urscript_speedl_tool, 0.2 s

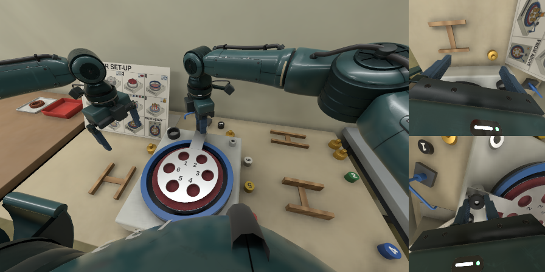R -11 339 387, 1 100 0, 34 0 -94, 32. L -258 332 343, 0 100 1, 46 0 89, 110. Base. Head 12 45. Camera 1266, 0 71 71, 100 0 0

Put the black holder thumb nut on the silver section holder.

speedl(in_tool([-0.006, 0.003, 0.001, 0.03, 0.01, 1.91]), a=5) # right
rq_move(255) # right
speedl(in_tool([0.000, 0.000, 0.000, 0.00, 0.00, 0.00]), a=5) # left
rq_move(0) # left
set_base([0.000, 0.000, 0.00])
set_head([0.00, 0.00])
